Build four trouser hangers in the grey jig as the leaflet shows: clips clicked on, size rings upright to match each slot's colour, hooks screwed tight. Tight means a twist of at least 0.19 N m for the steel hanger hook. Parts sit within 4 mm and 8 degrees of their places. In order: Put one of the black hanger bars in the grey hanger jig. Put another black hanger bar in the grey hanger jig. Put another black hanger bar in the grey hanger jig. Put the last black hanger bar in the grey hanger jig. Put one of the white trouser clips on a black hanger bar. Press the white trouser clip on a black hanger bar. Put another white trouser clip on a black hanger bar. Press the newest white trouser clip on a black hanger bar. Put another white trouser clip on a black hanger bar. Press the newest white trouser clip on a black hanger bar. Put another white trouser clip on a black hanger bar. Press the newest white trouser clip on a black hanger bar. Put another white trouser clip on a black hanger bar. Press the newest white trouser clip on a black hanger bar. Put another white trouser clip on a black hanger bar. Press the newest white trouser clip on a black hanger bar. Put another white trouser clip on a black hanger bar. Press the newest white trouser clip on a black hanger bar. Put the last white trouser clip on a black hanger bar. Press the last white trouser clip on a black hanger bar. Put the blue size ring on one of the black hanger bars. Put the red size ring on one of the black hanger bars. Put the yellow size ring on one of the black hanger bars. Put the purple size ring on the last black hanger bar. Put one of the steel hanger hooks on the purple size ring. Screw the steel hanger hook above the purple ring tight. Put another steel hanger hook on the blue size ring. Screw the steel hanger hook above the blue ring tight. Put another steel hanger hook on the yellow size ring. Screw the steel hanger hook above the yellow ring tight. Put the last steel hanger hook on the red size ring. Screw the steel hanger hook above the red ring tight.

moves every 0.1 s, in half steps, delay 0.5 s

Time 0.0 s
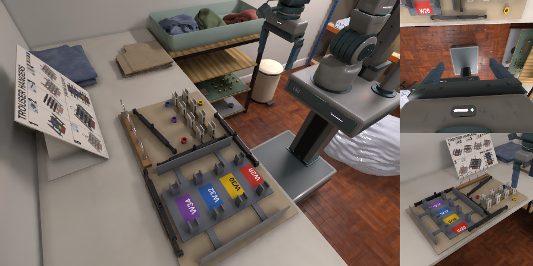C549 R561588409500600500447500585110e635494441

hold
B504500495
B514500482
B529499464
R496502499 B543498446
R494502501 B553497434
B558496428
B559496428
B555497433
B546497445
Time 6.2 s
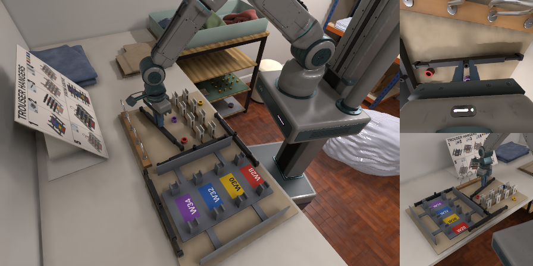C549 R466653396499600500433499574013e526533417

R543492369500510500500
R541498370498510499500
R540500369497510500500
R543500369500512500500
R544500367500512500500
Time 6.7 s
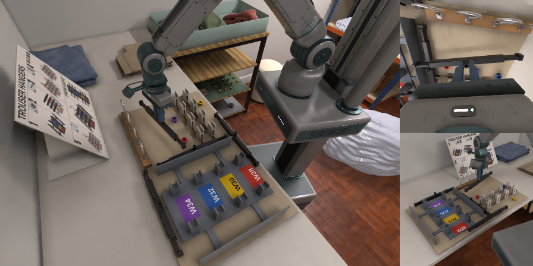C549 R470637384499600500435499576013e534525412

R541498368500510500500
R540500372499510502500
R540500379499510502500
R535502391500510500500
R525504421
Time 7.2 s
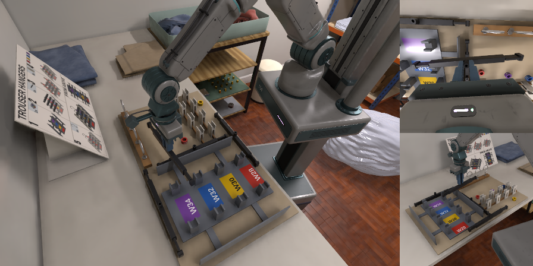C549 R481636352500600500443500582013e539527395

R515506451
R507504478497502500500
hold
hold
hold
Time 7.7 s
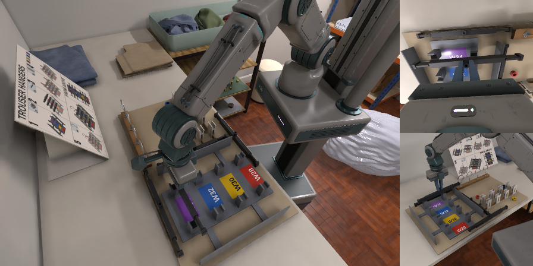C549 R491636323499600500450499586013e544536378

hold
hold
R500504500501498498500
R500508500500498497500
R498512499
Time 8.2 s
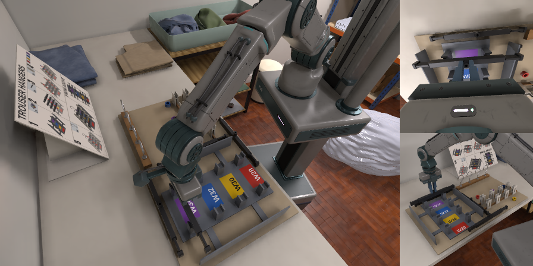C549 R494637314500600500452500588013e545539374

R500512500
R500512500
R500514500
R497512500
R498512499
R498510499
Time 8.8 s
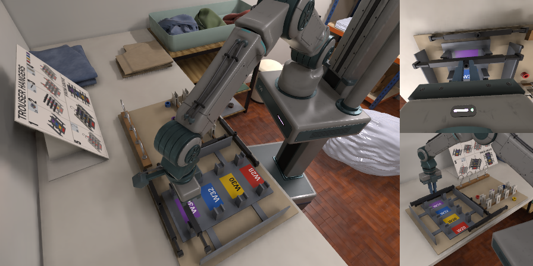C549 R494638314501600500451501587013e544540374

hold
hold
R500500500500500500500
hold
hold
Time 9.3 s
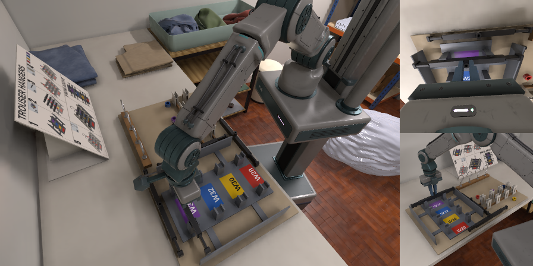C549 R494641314501600500451501587013e544542373

hold
R498500499500500500516
hold
hold
hold
hold
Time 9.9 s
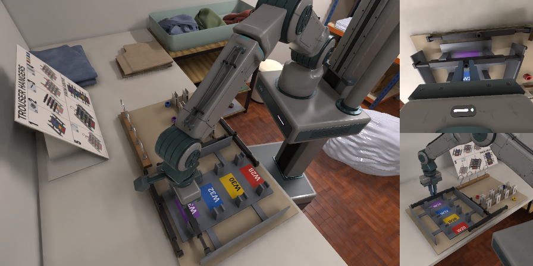C549 R494641314501600500451501587013e544542373

R500490503
R500474503
R499442502
R493416500
R462414504
R430438506499500502506
R420508506
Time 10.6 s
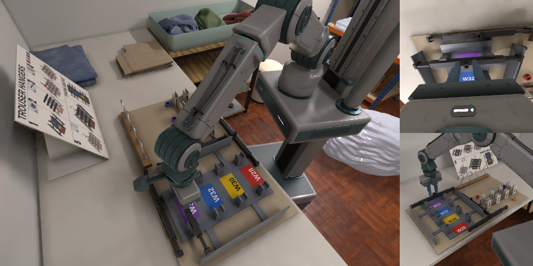C549 R494641314501600500451501587029e544542373

R434570505502502501500
R460608502
R479604501
R493576502
R499548502
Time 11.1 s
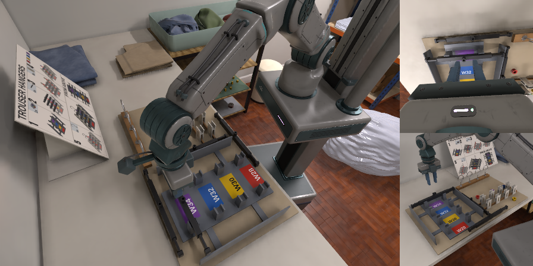C549 R487624314501600500451501587035e543539376

R500522500
hold
hold
hold
R500514500
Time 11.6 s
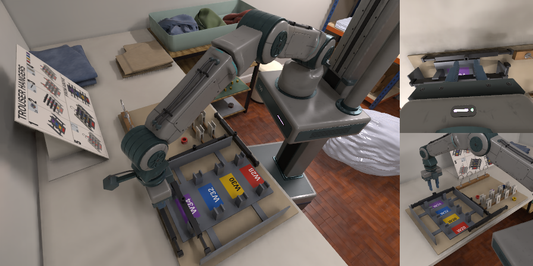C549 R477643315500600500452500588035e535555373

R500526500
R500534500
R500528500500500500466
R500518500
R500508500
hold
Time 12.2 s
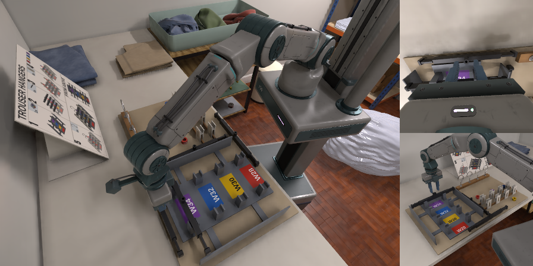C549 R477648315500600500452500588035e535557373

R500504500
R500490500
R500468500
R500428500
R508396503
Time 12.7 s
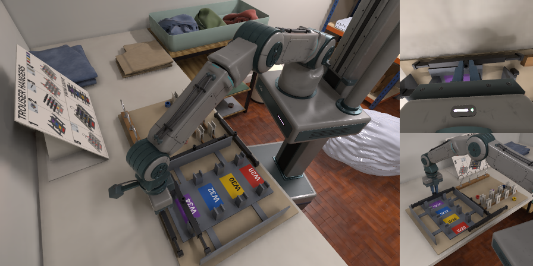C549 R477653315500600500452500588013e534560372

R538390509
R574406519
R609444525
R627480532
R625516530
R608532527
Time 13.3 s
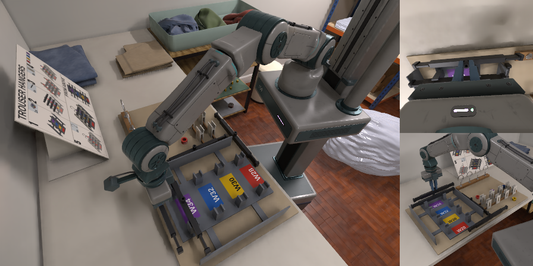C549 R477641315500600500452500588013e536553373

R567542518
R530538507
R504524501
hold
hold
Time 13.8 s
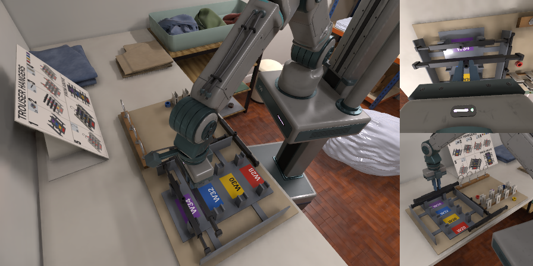C549 R503630321500600500452500588013e552527380

hold
R500500500
hold
hold
R499502502498498499500
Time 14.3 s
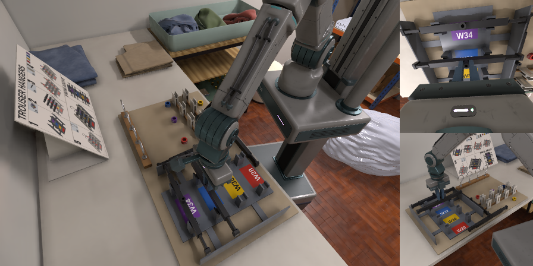C549 R511637324500600500452500588013e554526380

R499506502
R499510502
R498512499498500499500
R498512499
R498512499
R500512500
R500512500
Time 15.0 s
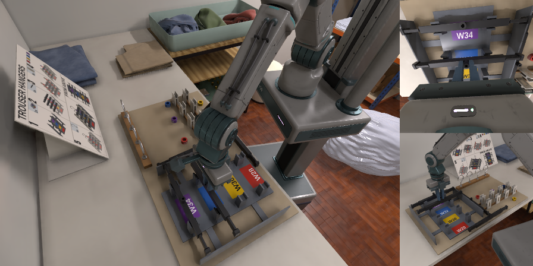C549 R511638324501600500451501587013e554526380

R499512502
R500508500
R500506500
hold
hold
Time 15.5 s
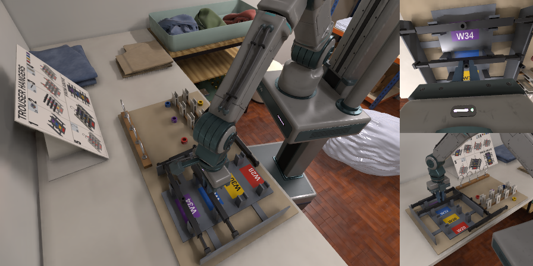C549 R511641324501600499452501587013e553527379

R500500500500500500500
hold
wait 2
R500500500500500500516
hold
hold
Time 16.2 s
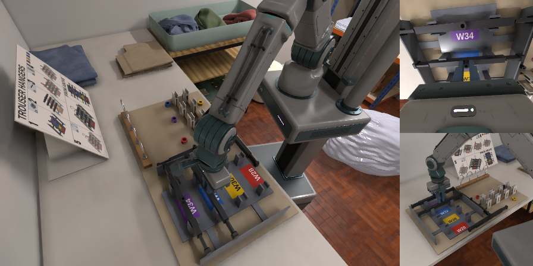C549 R511642324501600499451501587013e553528379

hold
R500498500
R499488502
R499472502
R499440504
R497418513500506500500
R491432548500540500500
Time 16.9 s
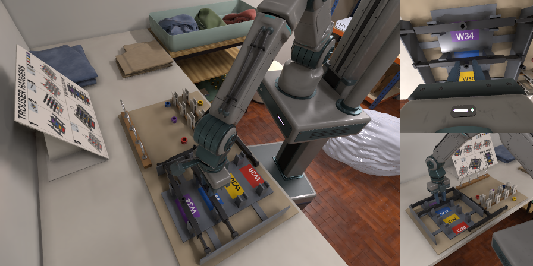C549 R511642323501600499451501587029e553528379

R483468585501576498506
R477492606501598498500
R476498607500604500500
R477502609502604501500
R476512607503604500500
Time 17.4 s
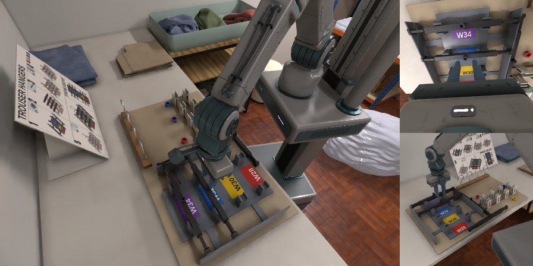C549 R511629325501600499454501589029e555523382

R478528601503604500500
R479548593502600501500
R486570565502574501500
R491584538500544500500
R496574515500518500500
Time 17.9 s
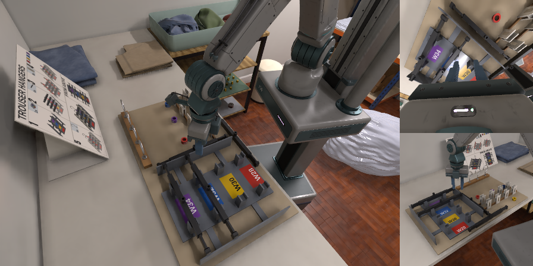C549 R505627349500600499529501596035e560514391

R499550504
R500522500
R500508500
R500500500500500500500
hold
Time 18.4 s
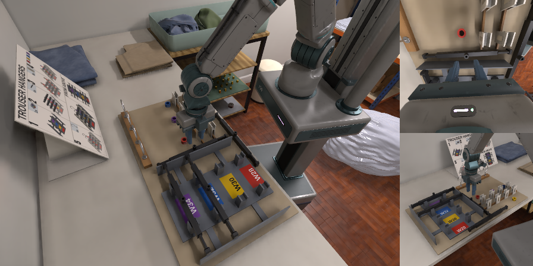C549 R500643368500600499585500552035e556517391

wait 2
R500514500
R499526502
R499532502
R499526502502500501466
R500516500
